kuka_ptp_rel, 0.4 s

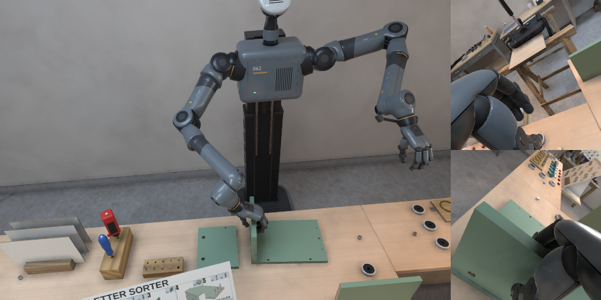R joints 47 44 -53 75 96 -62 -62, 602 -149 125, -1 0 -100, 8 100 0, 28, tips 17 25 123, 26 69 124, 6 70 124, -15 70 121. L joints 26 109 -49 125 41 -37 81, 550 420 329, 14 2 -99, -95 -26 -14, 30, tips 17 -23 124, 26 -70 125, 6 -70 125, -15 -71 121. Torso joints 755. Base. Camera 1324 -240 1084, -78 1 -63, 6 100 -6

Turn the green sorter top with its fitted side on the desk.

R: PTP_REL {A1 0.59, A2 0.32, A3 -1.28, A4 -0.19, A5 0.99, A6 0.79, A7 -0.26}
R: GRIP(25.8)
R: SET_thumb({thumb_x 0.1, thumb_y 3.0, thumb_z 0.3})
R: SET_index({index_x 0.2, index_y -2.0, index_z 0.4})
R: SET_middle({middle_x 0.0, middle_y -2.1, middle_z -0.1})
R: SET_ring({ring_x 0.4, ring_y -2.9, ring_z 0.0})
L: PTP_REL {A1 0.00, A2 -0.06, A3 0.00, A4 -0.05, A5 0.01, A6 -0.02, A7 -0.04}
L: GRIP(30.2)
